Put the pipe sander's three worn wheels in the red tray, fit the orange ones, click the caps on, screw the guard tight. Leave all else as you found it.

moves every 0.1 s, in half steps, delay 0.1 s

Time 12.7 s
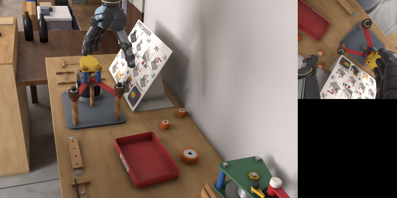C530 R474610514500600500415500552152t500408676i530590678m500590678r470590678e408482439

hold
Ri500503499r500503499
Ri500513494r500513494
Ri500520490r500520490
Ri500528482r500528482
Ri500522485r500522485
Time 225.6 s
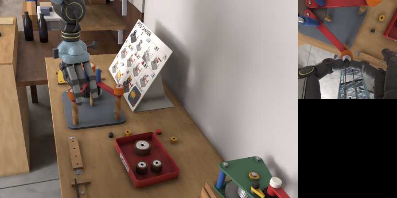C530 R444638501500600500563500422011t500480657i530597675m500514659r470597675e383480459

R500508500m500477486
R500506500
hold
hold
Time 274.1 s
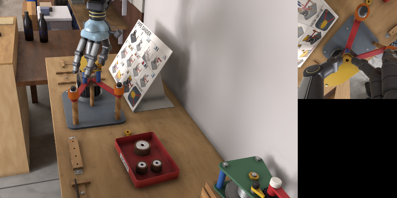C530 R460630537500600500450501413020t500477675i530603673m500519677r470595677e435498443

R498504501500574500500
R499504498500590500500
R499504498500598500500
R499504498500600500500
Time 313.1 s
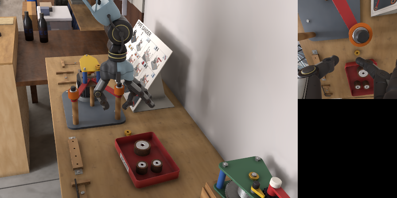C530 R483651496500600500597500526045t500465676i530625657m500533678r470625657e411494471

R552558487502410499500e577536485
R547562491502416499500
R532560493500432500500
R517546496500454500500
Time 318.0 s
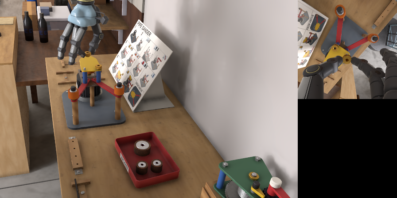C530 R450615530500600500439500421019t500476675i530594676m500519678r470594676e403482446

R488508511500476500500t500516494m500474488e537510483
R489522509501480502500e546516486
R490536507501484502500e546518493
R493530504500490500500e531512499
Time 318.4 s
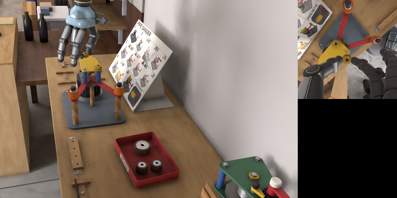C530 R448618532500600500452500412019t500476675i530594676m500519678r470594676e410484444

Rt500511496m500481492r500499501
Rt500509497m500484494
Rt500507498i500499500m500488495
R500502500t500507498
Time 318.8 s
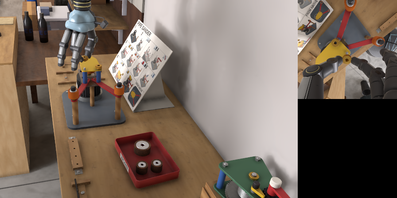C530 R447621533500600500455500411020t500476675i530594676m500519678r470594677e414486444

R498512501i500501500e516508499
R497524502i500501500r500501500e531514496
R498532501e540518495
R498532501e542520494
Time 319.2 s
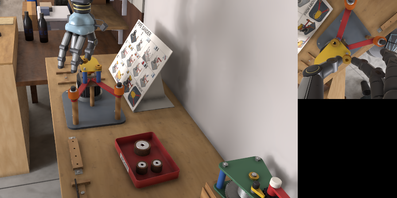C530 R447624533500600500455500411021t500476676i530595676m500519678r470594677e417487444

R497524499e534516494
R499518498e526512495
R500512500e521510496
R500512500e518510495
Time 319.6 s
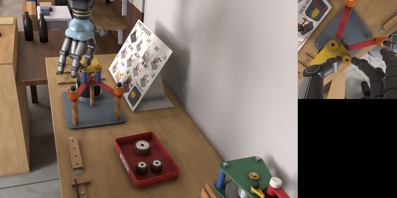C530 R447629533500600500455500411021t500476676i530594676m500519678r470595677e424491443

hold
Rt500509497m500485495
Rt500511497m500483494
R500504500t500512496m500480493
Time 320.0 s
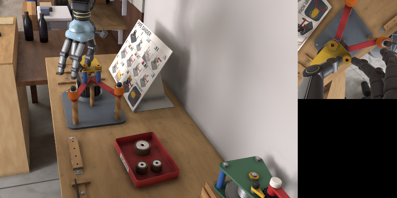C530 R447630533500600500455500411020t500476676i530594676m500519677r470595677e426492442

R500504500500504500500t500515494m500476490
R500504500500522500500t500517494m500474489
R500504500500546500500
R500504500500572500500t500516494
R500504500500590500500
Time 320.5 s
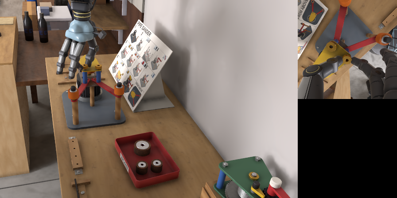C530 R447630533500600500442500419019t500476675i530594676m500519677r470595677e424491443

R499504498500600500500
R499502498500602500500
R499502498500600500500
R501504497500600500500
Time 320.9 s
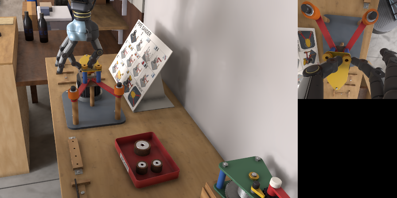C530 R447630533500600500404500473019t500476675i530594676m500518677r470595677e417488448

R499502496500600500500
R498502497500600500500
R497502495498598501500
R497502495498596501500
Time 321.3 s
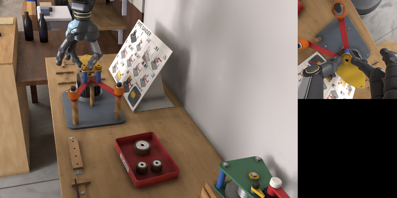C530 R447630533500600501409500542019t500476675i530594676m500518677r470595677e411487452

R497504495498596501500
R494502494500596500500
R494502494500596500500
R494502494500596500500
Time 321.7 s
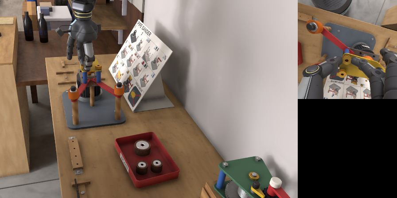C530 R448630533500600501456499590020t500476675i530594676m500518677r470595677e406486455

R492502496498596501500
R493502497498596501500
R493502497498596501500
R492502498500596500500
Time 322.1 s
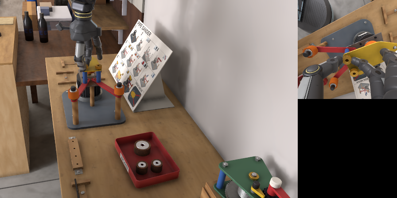C530 R448630533500600501523499597020t500476675i530594676m500519677r470595677e401485459

R492502498500596500500
R492502498500596500500
R491502501498596501500
R492502503500596500500
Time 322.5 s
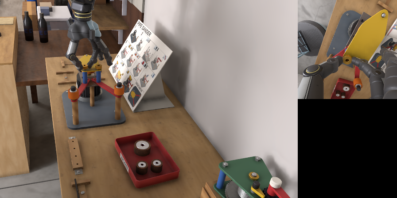C530 R448630533501600501580499561019t500477675i530594676m500519678r470595677e397485461

R492502503500596500500
R494500502500596500500
R495502503501596502500e487502513
R495502503501596502500
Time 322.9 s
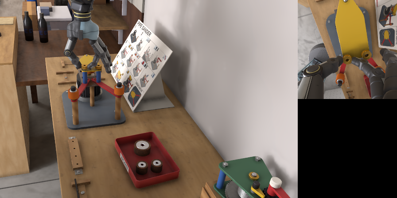C530 R447630532501600500600499496019t500477675i530594676m500520678r470595677e393485465

R495500503500596500500
R496500505500596500500
R498500504500596500500
R499500503500596500500
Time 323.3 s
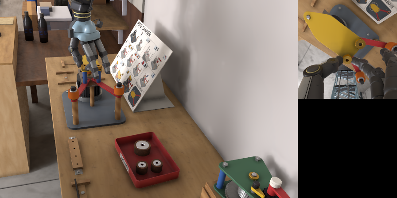C530 R447630532500600500575500434019t500477675i530594676m500520678r470595677e389485468

R499500503502596499500
R499500503502596499500
R501500502502596499500
R501500502500596500500
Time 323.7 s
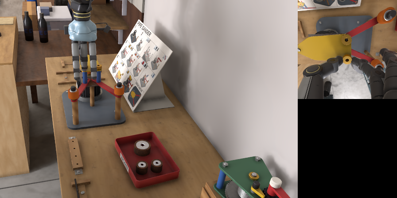C530 R447630533500600500516500401019t500477675i530594676m500520678r470595677e384486471

R500500500500590500500
R500500500502574499500
R502500499502562499500
R502500499500558500500
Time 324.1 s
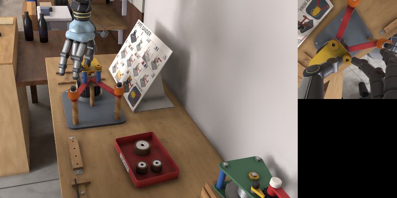C530 R447630533500600500455500411019t500477675i530594676m500519678r470595677e380487475

R502500499500554500500e477508520
R501500497500542500500e462514533
R501500497500532500500e448520544
R501500497499526498500e441526552
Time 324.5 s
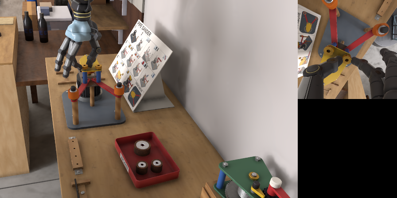C530 R447630533500600500425500434019t500476675i530594676m500519678r470595677e375489480

R501498497499524498500e439530553
R501498497500516500500e458522538
R501498497500508500500
R502498496
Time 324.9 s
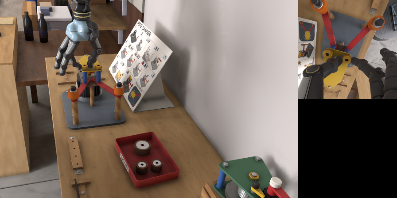C530 R447630533500600500415500447019t500476675i530594676m500518678r470595677e364494489

hold
Rt500514495m500478491
R501498497500500500500t500506498m500491497e492504506
R501498497500504500500t500499500m500500501e484510513
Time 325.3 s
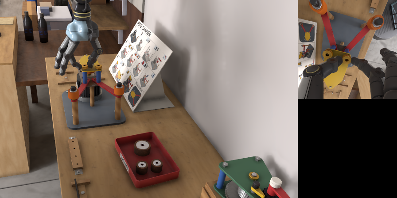C530 R447630533500600500414500449020t500476675i530594676m500519678r470595677e363494490

R501500497499506498500m500501500e484508513
Re492504506
Rt500500499m500501499
R502500499500496500500t500498499m500502499
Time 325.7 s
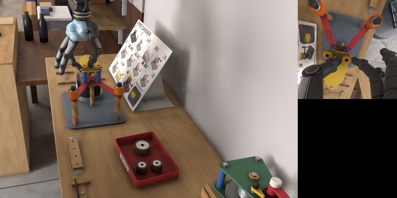C530 R447630533500600500413500452024t500474676i530594676m500520678r470595677e361496492

R500498500500480500500t500496500m500504500e498500501
R500498500500458500500t500495500m500504500
R500500500500430500500t500498500i500507497m500504500r500507496
R500500500500410500500i500517491m500503500r500517491
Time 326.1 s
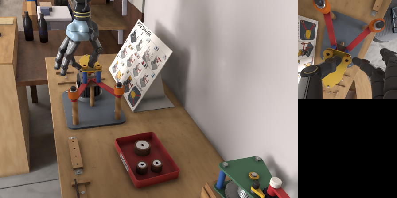C530 R447630533500600500420500439030t500471675i530594676m500524678r470595677e361495491

R502500499500400500500t500501500i500523486r500519489
R500500500498400501500i500520487r500518488
R500500500498400501500i500514490r500512491
R500498500501400502500i500508493r500511491
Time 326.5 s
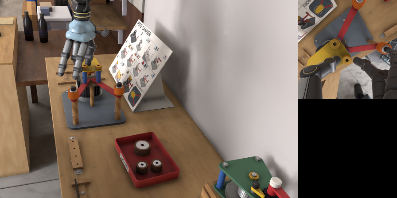C530 R447630533500600500477500403033t500470675i530616664m500526678r470613666e369491485

R499498498501400502500i500504496
R499500498500402500500i500504496
R500500500500402500500i500505496r500502498
R500500500500402500500
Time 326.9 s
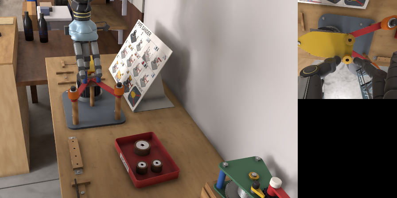C530 R447630533500600500547500412033t500471675i530620661m500526678r470623658e376488478

R502500499498404501500i500504496
R500500500498404501500i500501499
R498498501501406502500
R499498498501406502500
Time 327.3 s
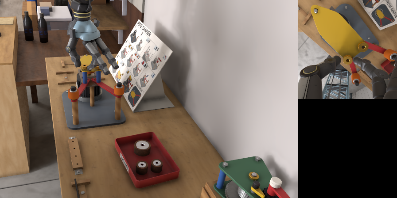C530 R447630533500600500593499463033t500471675i530624657m500526678r470624657e381486474

R502500499500406500500e517498486
R501500502500406500500
R498500501500406500500
R499498498498404501500
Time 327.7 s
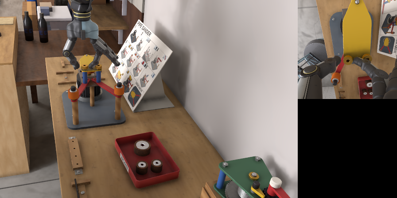C530 R447630533500600500595500530033t500471675i530624657m500526678r470624657e385486470

R502500499498404501500
R501500502500406500500
R500500500501406502500
R499500498500406500500
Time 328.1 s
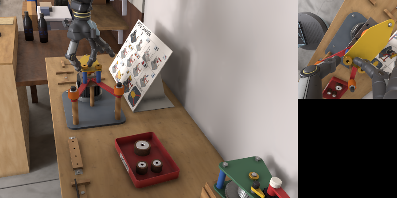C530 R447630533501600500554500584033t500471675i530624657m500526678r470624657e390485467

R502500499498406501500
R500500500498406501500
R500500500500404500500
R500500500500404500500
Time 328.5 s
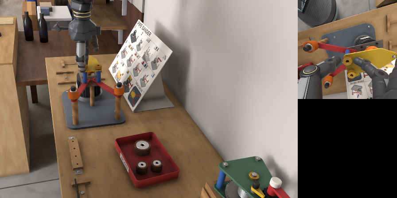C530 R447630533500600500489500599033t500471675i530624657m500526678r470624657e394485464

R499500498500406500500
R500500500499406503500
R500500500499406503500
R500500500500406500500
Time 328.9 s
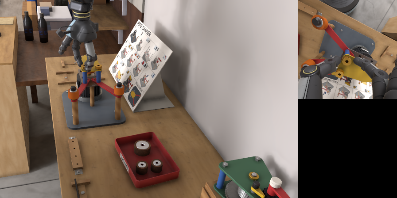C530 R447630533500600500428500569033t500471675i530624657m500526678r470624657e398485460

R500500500500404500500
R500498500500404500500e514500488
R501500502500406500500
R498500501500406500500
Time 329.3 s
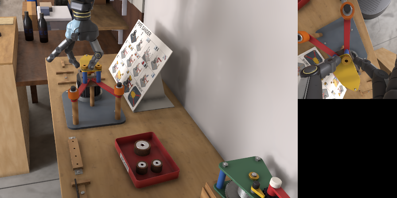C530 R447630533500600500400500508033t500471675i530624657m500526678r470624657e403485458

R500500500500406500500
R502498499501406502500
R500500500501406502500
R500500500500420500500
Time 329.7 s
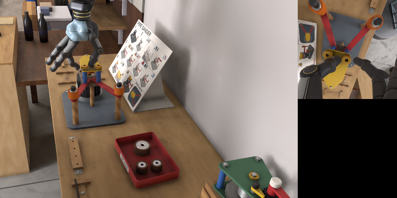C530 R447630533500600500418500443033t500471675i530624657m500526678r470624657e407486454

R500500500500440500500e533508478
R498500501500460500500e540510473
R502500499500480500500
hold
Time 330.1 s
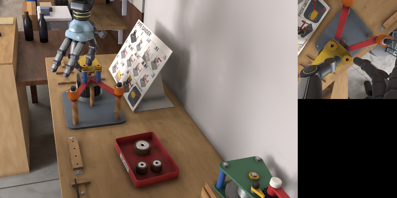C530 R447630533500600500453500412033t500471675i530624657m500526678r470624657e413487450

hold
hold
R502502499500504500500t500502500m500498500
R500502500500506500500t500505500m500496500e509502496
